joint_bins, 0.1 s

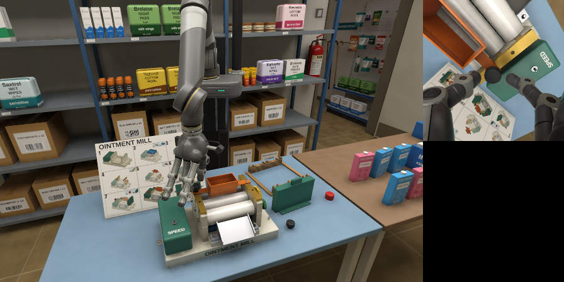R joints -7 46 -3 101 -6 38 13, 613 43 210, 0 -1 -100, 93 -36 1, 40, tips 0 -33 176, 30 122 159, 0 31 178, -30 120 161. Torso joints 968. Base. Camera 1247 193 664, -89 -13 -43, -13 99 -3

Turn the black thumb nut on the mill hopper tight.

135 131 138 126 114 130 94 67 128 128 128 128 127 128 128 128 128 128 128 128 128 128 128 128
